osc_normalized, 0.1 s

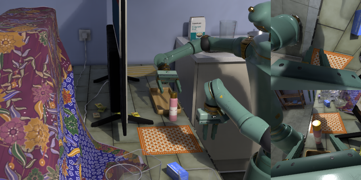R 518 -269 136, -11 84 -54, 98 19 11, 90. L 449 178 104, 1 -10 -100, 100 2 1, 23. Base. Camera 864 1388 776, -9 -93 -35, -100 10 0

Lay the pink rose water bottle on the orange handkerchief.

[0.004, 0.019, -0.050, 0.044, 0.045, -0.073, -0.64, 0.000, 0.000, 0.000, 0.000, 0.000, 0.000, 0.58, 0.000, 0.000, 0.000]
